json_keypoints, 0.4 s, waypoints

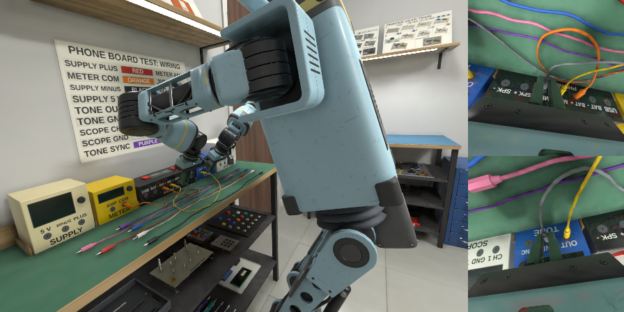R 544 -158 847, 61 0 -79, 0 100 0, 11. L 527 36 846, 43 0 -90, 0 100 0, 11. Base. Camera -157 659 1143, 54 -81 -22, -84 -54 -6
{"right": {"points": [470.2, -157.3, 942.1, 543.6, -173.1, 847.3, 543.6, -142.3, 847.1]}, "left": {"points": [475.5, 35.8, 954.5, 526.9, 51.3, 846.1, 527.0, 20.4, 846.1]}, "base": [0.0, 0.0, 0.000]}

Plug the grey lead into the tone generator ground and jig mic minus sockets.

{"right": {"points": [480.3, -157.3, 940.6, 557.0, -167.8, 848.3, 557.1, -147.8, 848.3]}, "left": {"points": [485.7, 35.9, 953.3, 538.0, 45.8, 845.2, 538.1, 25.8, 845.3]}, "base": [0.1, -0.1, 0.000]}
